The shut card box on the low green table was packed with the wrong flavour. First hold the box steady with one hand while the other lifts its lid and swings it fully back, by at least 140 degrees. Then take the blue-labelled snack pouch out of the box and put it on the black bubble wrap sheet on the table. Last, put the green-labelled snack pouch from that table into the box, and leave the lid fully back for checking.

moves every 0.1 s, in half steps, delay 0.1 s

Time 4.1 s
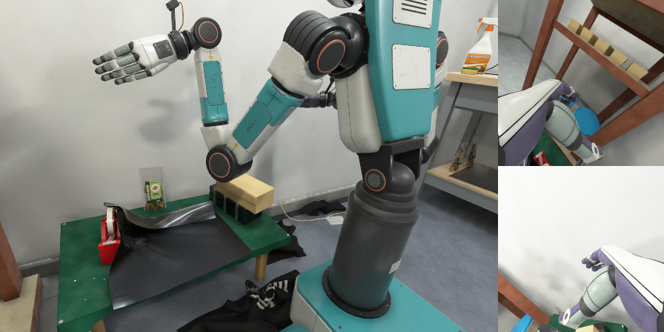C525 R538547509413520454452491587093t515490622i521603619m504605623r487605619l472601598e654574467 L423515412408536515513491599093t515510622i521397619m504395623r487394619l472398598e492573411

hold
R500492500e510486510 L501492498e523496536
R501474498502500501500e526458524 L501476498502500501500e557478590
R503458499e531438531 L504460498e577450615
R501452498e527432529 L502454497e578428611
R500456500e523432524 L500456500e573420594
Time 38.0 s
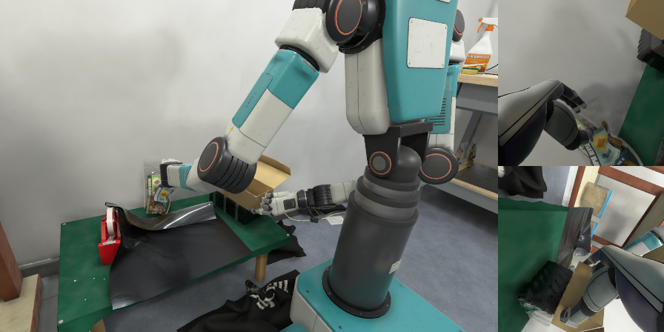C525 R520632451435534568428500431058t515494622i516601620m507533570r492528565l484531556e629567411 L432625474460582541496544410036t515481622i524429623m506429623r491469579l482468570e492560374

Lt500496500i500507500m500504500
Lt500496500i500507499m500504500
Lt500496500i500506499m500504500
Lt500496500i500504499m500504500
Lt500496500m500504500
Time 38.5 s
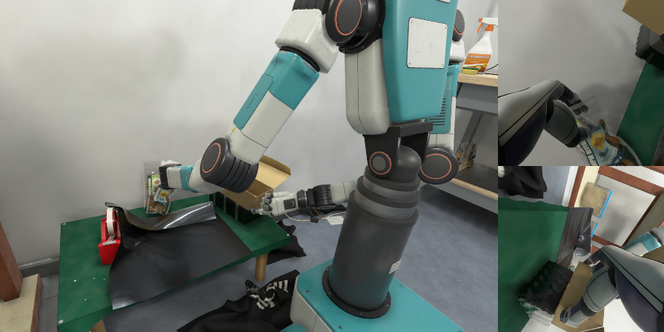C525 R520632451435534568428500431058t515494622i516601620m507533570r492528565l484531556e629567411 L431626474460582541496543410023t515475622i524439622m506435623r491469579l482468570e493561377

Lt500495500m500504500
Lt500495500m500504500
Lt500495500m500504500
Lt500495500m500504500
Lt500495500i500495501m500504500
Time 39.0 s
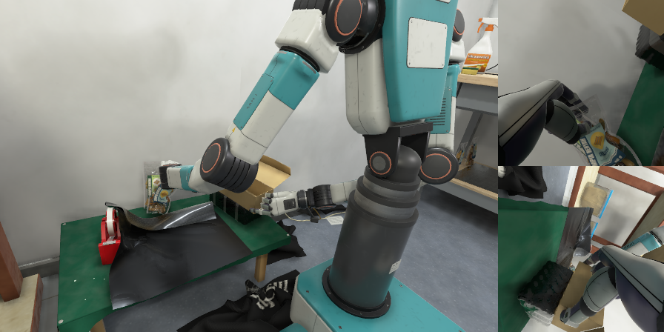C525 R520632451435534568428500431058t515494622i516601620m507533570r492528565l484531556e629567411 L431626474460582541497543410012t515468622i524441622m506441623r491469579l482468570e493561377

Lt500495500m500504500
Lt500495500m500505500
Lt500495500m500505500
Lt500495500m500505500
Lt500495500m500505500
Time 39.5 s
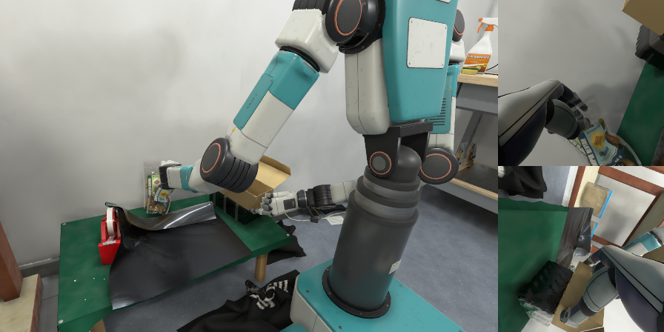C525 R520632451435534568428500431058t515494622i516601620m507533570r492528565l484531556e629567411 L431626474460582541497543410005t515462622i524436623m506447623r491469579l482468570e493561377

Lt500494499m500505499
L501490498t500494499m500505499
L502476497t500493499
L504464493t501490496i500503499m499507496r500500498l501500500
L505456491501500498500t502482492i499508498m499512494r501501496l501501497
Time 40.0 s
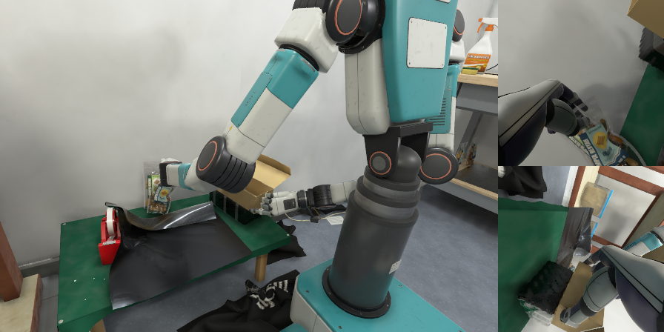C525 R520632451435534568428500431058t515494622i516601620m507533570r492528565l484531556e629567411 L432623473459582541497543410003t515460624i524436623m507448625r491469579l482468570e492559374

L508450491502502492500t502476488i499511498m498515492l502501496
L509442489502502488500r500501496
L512430484505500482500r500501496l502501496
L517418478507500476500t496478489i498507498r500501496l501501496
L530422467508496474500i498508498r500501496l501501496
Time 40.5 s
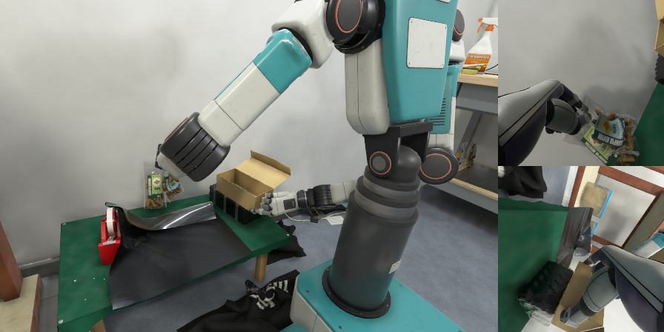C525 R520632451435534568428500431058t515494622i516601620m507533570r492528565l484531556e629567411 L435607470469584544502546411000t522455622i524440622m506458620r492470574l484469565e479545361

L544438451509492473500r500501496l501501496
L557460440510488474500r500501496
L562480434510486478500i499511497r500501496l500500498
L562502431508486486500t495485492r500501496
L558520434504486493500m499504498r500501496l500499499
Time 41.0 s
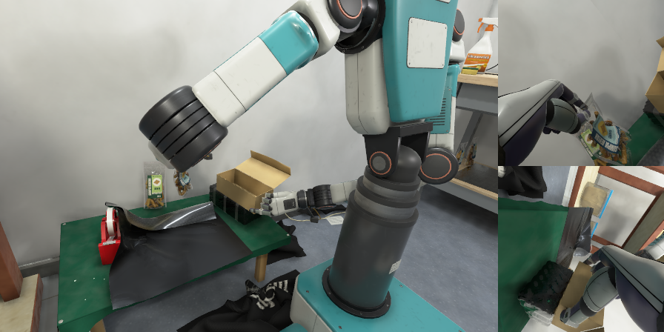C525 R520632451435534568428500431058t515494622i516601620m507533570r492528565l484531556e629567411 L449595455484586548521551416000t523451620i524435623m505460619r492472569l484470559e479531342

L552530440502488497500r500500496l500499499
L546530450503492499500l500499499
L535526462500494500500
L525520473500494500500r500499498
L516512484r500499498
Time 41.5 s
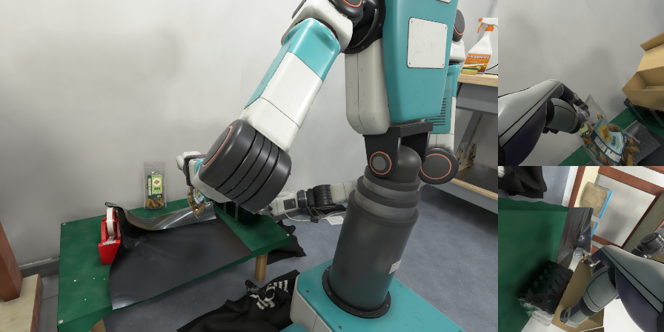C525 R520632451435534568428500431058t515494622i516601620m507533570r492528565l484531556e629567411 L462602441482586548530551420000t522450619i525435623m505462618r492472565l483469557e501538330

hold
Lr499500498
hold
hold
hold
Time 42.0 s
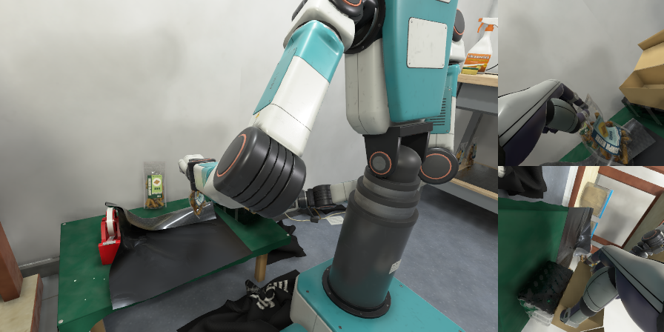C525 R520632451435534568428500431058t515494622i516601620m507533570r492528565l484531556e629567411 L463603440482586548531552420000t522450619i525434623m505463618r492471564l483469557e506540329

hold
hold
hold
hold
hold
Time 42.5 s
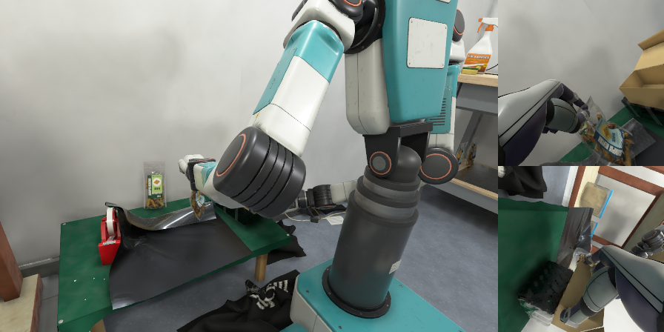C525 R520632451435534568428500431058t515494622i516601620m507533570r492528565l484531556e629567411 L463603440482586548531552420000t522451620i525435623m505463618r492471564l483469557e506540329

Lm501497502
hold
hold
hold
hold
